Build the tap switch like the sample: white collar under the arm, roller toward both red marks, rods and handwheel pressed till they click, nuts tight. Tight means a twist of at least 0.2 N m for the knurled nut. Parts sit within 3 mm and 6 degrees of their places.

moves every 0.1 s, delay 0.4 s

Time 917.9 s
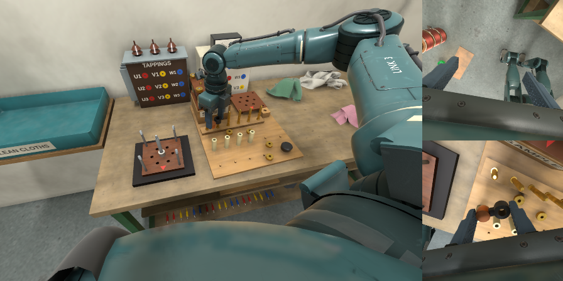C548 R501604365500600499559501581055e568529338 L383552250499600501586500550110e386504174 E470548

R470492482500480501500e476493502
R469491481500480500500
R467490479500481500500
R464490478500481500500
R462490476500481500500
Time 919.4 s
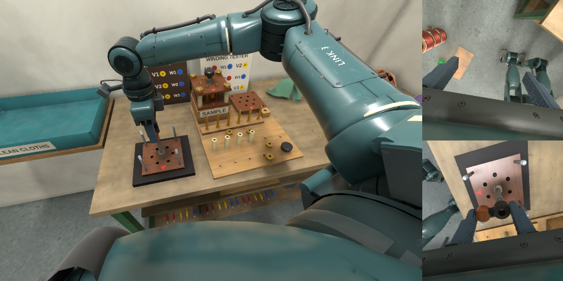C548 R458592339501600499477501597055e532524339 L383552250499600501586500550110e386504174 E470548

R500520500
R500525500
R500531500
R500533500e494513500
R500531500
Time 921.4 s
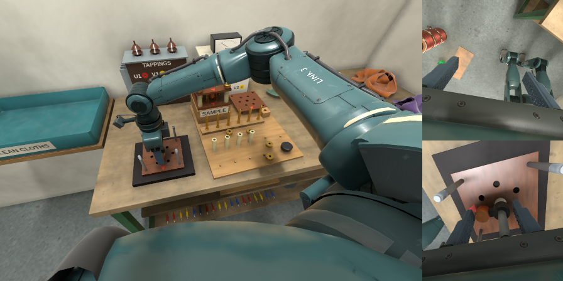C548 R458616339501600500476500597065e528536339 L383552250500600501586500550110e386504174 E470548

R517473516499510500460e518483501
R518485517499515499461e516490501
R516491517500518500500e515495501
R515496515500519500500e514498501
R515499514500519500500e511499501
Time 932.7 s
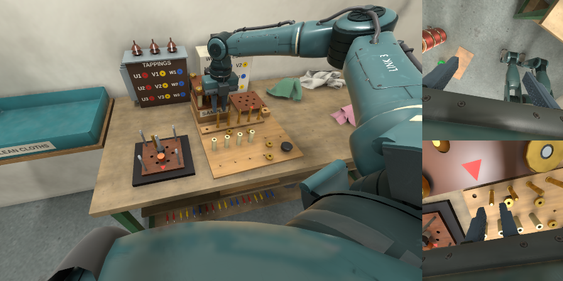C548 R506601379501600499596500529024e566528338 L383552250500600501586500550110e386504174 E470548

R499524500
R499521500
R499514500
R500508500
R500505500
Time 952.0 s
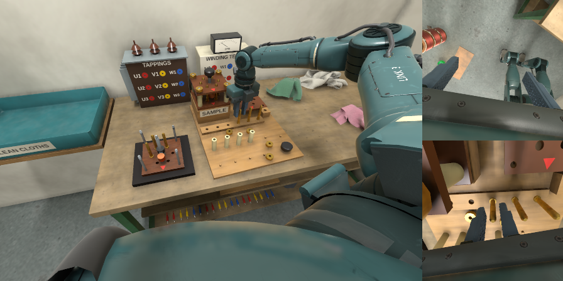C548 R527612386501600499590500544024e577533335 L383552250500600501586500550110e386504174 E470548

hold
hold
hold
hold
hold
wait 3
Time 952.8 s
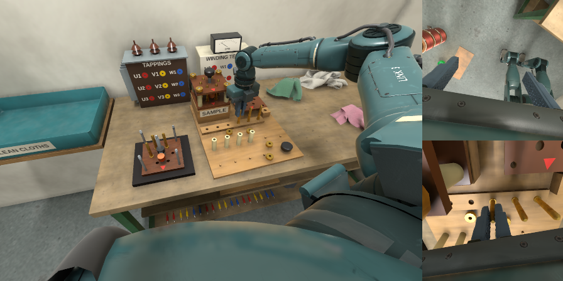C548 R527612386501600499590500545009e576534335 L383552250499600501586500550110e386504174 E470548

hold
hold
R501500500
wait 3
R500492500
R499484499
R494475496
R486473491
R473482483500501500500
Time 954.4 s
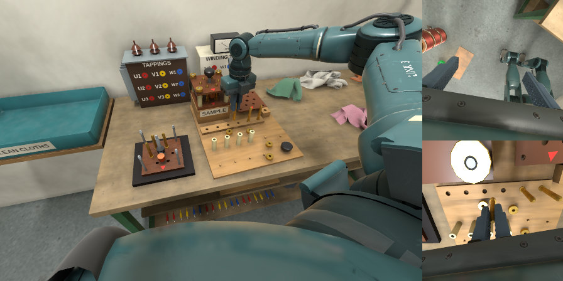C548 R519602381501600499590500543009e577530335 L383552250499600501586500550110e386504174 E470548

R455502470499506500500
R455502471499506501500
R455502471500505501500e465498505
R455502471500505500500e463496503
R457502472500505500500e463497501
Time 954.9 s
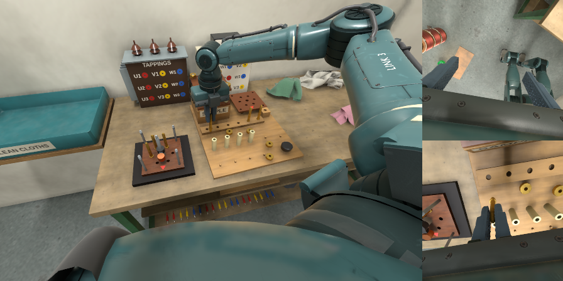C548 R499603367501600499593499536009e565527339 L383552250499600501586500550110e386504174 E470548

R460503474500504500500
R469502480
R480501487500501501500
R490500494500501501500
hold
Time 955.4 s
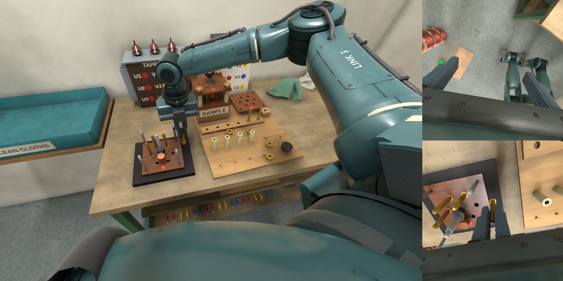C548 R474604350501600499597500525009e546526341 L383552250500600501586500550110e386504174 E470548

hold
hold
R500504500
R500509501
R500512501
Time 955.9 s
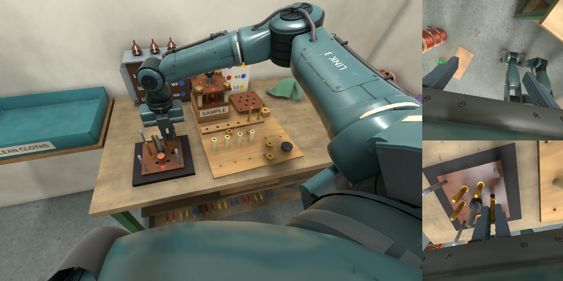C548 R466604345500600499597500524009e538527340 L383552250499600501586500550110e386504174 E470548

R500511500
R500512500
R500513500
R501514500
R501514500
R501515500e497504500
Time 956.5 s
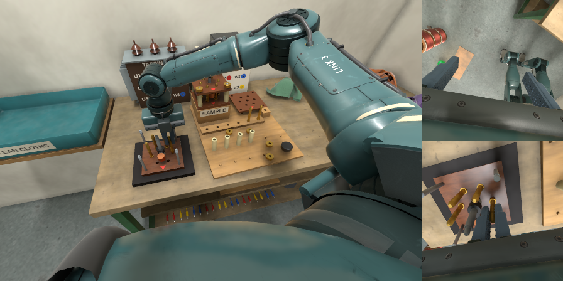C548 R466609345500600499597500524009e537530340 L383552250500600501586500550110e386504174 E470548

R501514500
R501509499499500499500
R501505499
R501500499
R501496499
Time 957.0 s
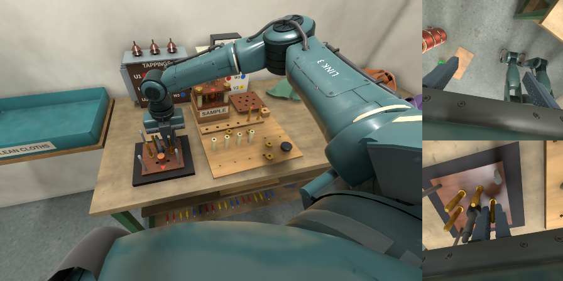C548 R465612346500600500597500524009e536531341 L383552250499600501586500550110e385504175 E470548

R501495499
hold
hold
R501495500499500500511
hold
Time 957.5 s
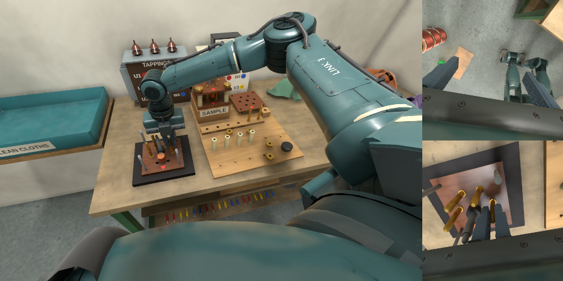C548 R466611345501600499597500524009e536530340 L383552250500600501586500550110e386504174 E470548

hold
R500500500
R500496500
R501487500
R506476504500500500504
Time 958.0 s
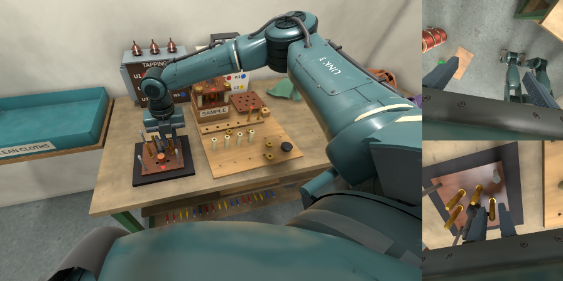C548 R466610345500600499597500524020e537530340 L383552250499600501586500550110e386504175 E470548

R515465509
R522464513e524482499
R527472516e527484498
R531482518500499500500
R536488521
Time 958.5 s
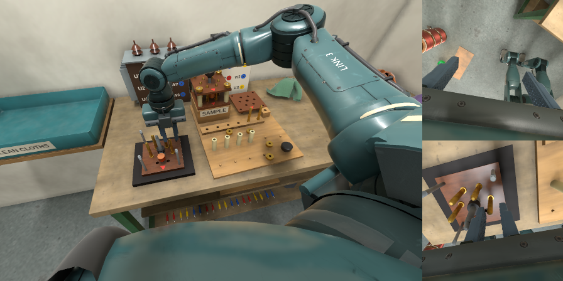C548 R467605346501600499597500524024e539528340 L383552250500600501586500550110e386504174 E470548

R540491524
R545496527500499499500
R547501528e533503494
R548507529500499500500e532505493
R548510529500499500500e531508492
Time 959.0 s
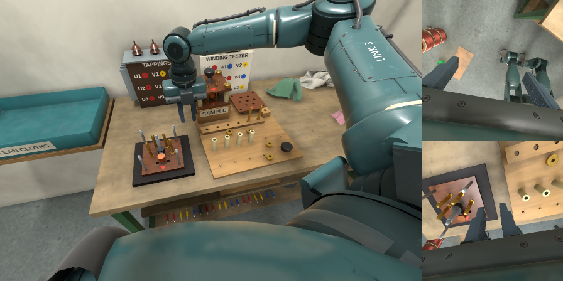C548 R484591356500600499597500525024e554522339 L383552250500600501586500550110e386504174 E470548

R547511529501499500500e527508492
R547511528501499500500
R547511528500499500500
R548512528500499499500
R546511528
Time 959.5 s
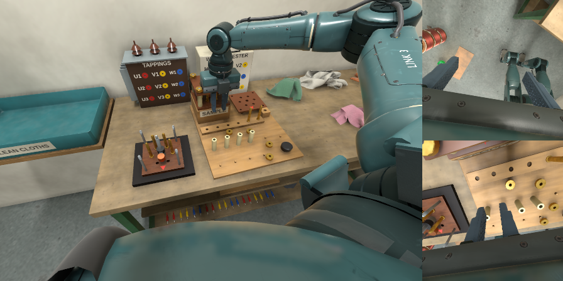C548 R508594371500600498596500526024e571525336 L383552250500600501586500550110e386504174 E470548

R539509524
R528506517500499500500e504501498
R516504509
R506501504
hold
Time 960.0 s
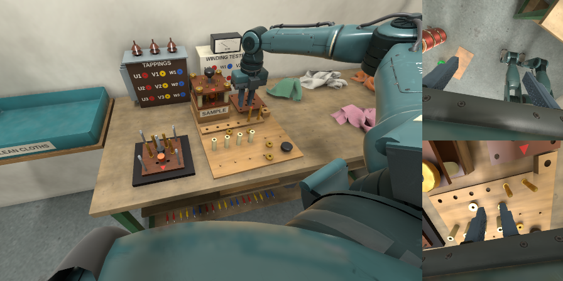C548 R532599386500600499596500528024e582530333 L383552250500600501586500550110e386504174 E470548

hold
hold
hold
R500504500
R500510500
R500519500
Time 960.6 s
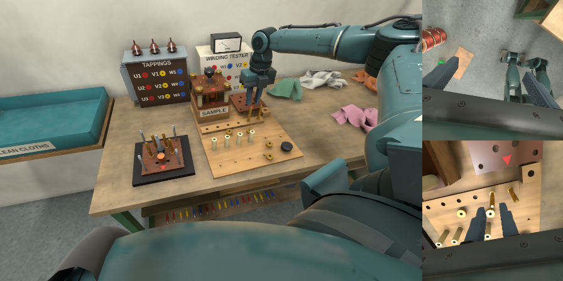C548 R538600389500600499596500529024e583530332 L383552250499600501586500550110e386504174 E470548

R499524500
R499521500
R500514500
R500508500
R500505500
R500502500
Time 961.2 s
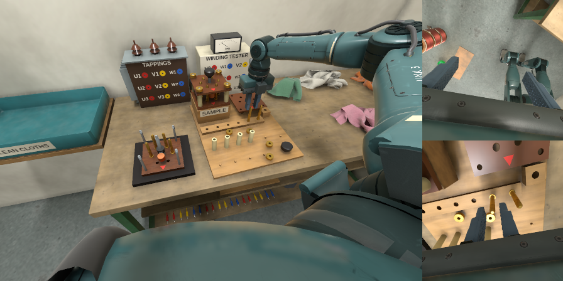C548 R538607389500600499596500529024e582532333 L383552250499600501586500550110e386504174 E470548

hold
R500500500500500500476
hold
hold
hold
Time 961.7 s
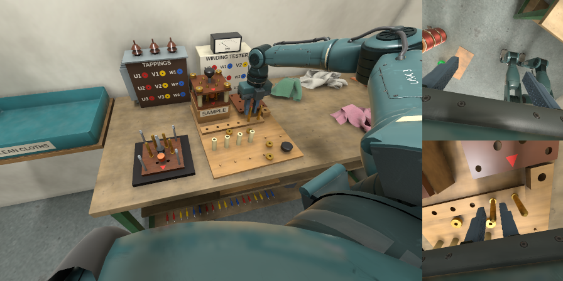C548 R538612389500600499596500529024e581534333 L383552250499600501586500550110e386504174 E470548

hold
hold
hold
hold
R500492500
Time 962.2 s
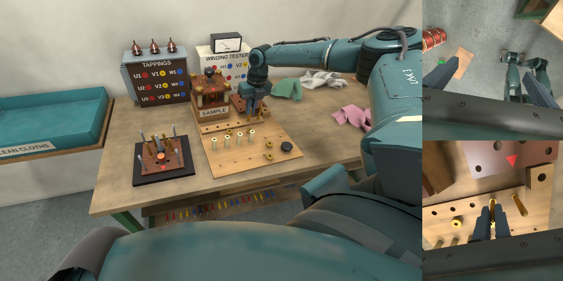C548 R538612389500600499596500529009e581534333 L383552250500600501586500550110e386504174 E470548

R499482499
R493472494
R484469486
R472475476500501500500e501486498
R462484468
R457490465
R457491465
R458490464500501500500
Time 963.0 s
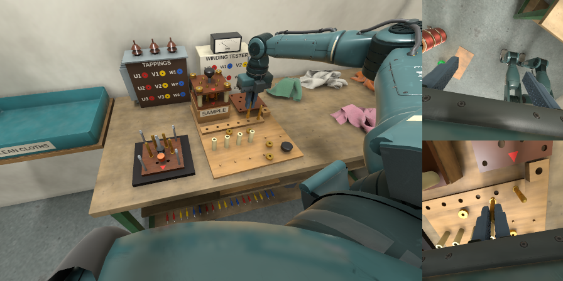C548 R535602387500600499596500529009e583531332 L383552250499600501586500550110e386504174 E470548

R458490464e481490507
R457491464e476489508
R456492465499501501500e473490508
R455493466e469491508
R454495468499501500500
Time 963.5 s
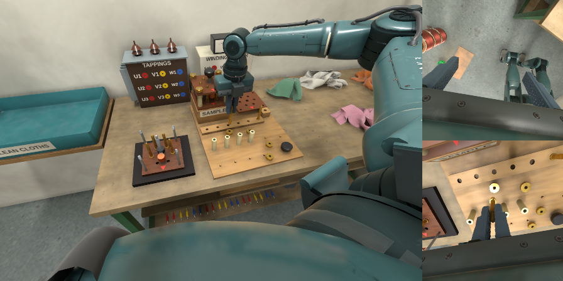C548 R514596369501600499596499527009e579527334 L383552250499600501586500550110e386504174 E470548

R453499470500501500500
R451501472500501500500
R450504475e452499504
R449506478e450500501
R450509481500501501500e450503498
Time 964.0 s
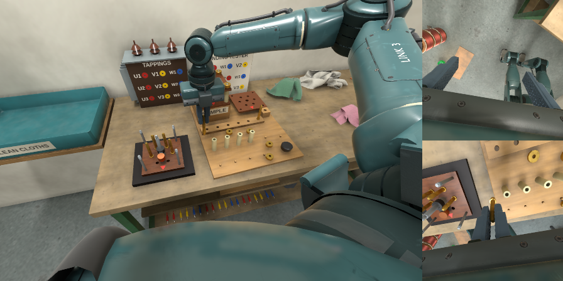C548 R491592351501600499597500526009e563521338 L383552250499600501586500550110e386504174 E470548

R453510484e452505495
R463510488
R475506493
R488503498
R497501500500500500500
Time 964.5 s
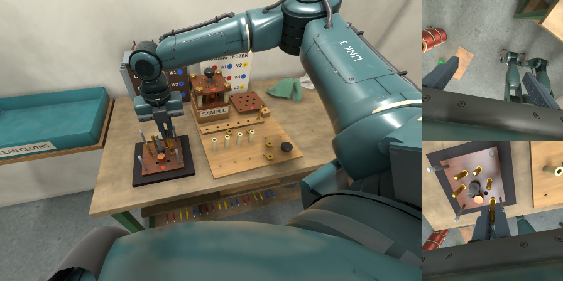C548 R465594338501600499597499524009e538522339 L383552250499600501586500550110e386504174 E470548

hold
hold
R500507500
R500515500
R500522500
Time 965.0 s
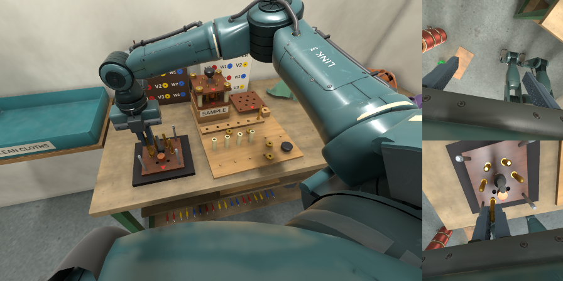C548 R454597334501600499597500524009e526524337 L383552250499600501586500550110e386504174 E470548

R501522501
R502516501
R503509501
R502505501
R501507500
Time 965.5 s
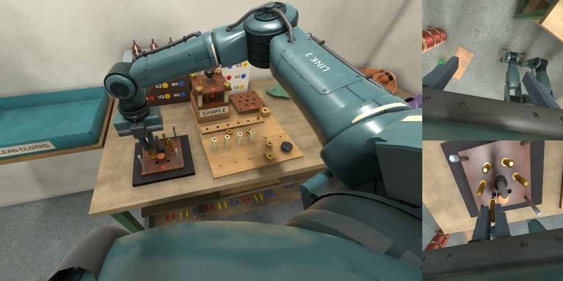C548 R454604334501600499597499524009e526527337 L383552250499600501586500550110e386504174 E470548

R500511500
R500514500
R500514500e498506500
R501516500e498506500
R501517500e498507500
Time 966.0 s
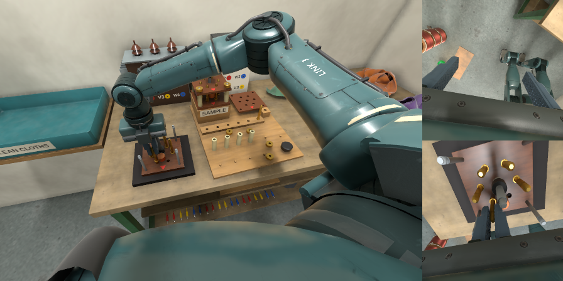C548 R455609334501600499597500524009e526530338 L383552250500600501586500550110e386504174 E470548

R501516500e500506500
R501511500
R501506500
R501502500
R501498500
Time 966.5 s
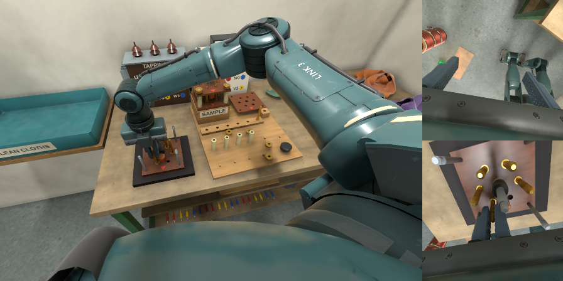C548 R454612335501600499597500524009e524532339 L383553250499600501586500550110e385505175 E470548

R501497500
hold
hold
R500497500499500500511
hold
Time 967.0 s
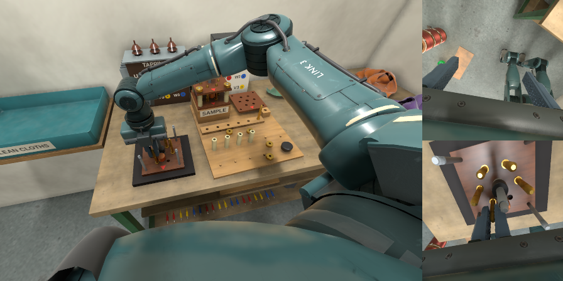C548 R455611334501600499597500524009e525531338 L383552250500600501586500550110e386504174 E470548

hold
hold
R500496500
R500488500
R504476501
R510464502e512478500
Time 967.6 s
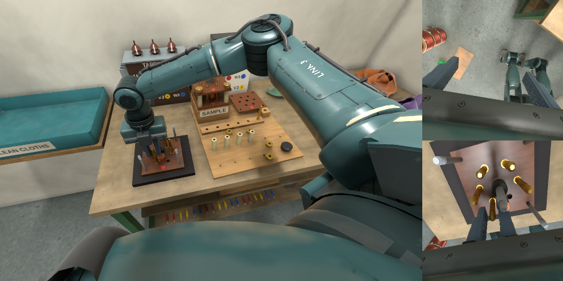C548 R455610335500600498597500524020e526531338 L383552250499600501586500550110e386504174 E470548

R520463504500500500504
R532471507
R537484509
R536494510
R536501510
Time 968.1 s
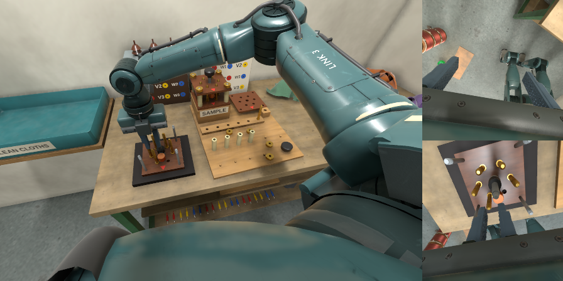C548 R457598335500600499597500524020e529525338 L383552250500600501586500550110e386504174 E470548

R542504514500499499500e540500499
R546505519e543501497
R547505523500499500500e544505495
R546504526e542507493
R545504530e539506491
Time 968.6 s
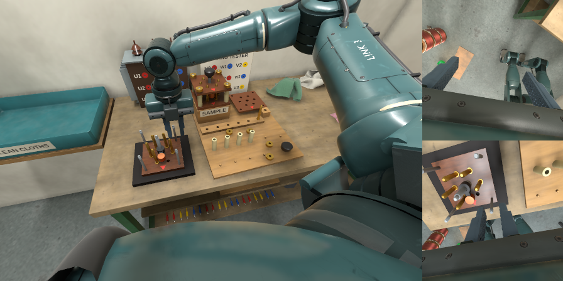C548 R476593340500600498597500524024e547521340 L383552250500600501586500550110e386504174 E470548

R544504532500499500500
R542504532
R542504532501499499500
R542504534
R543504534e519505491
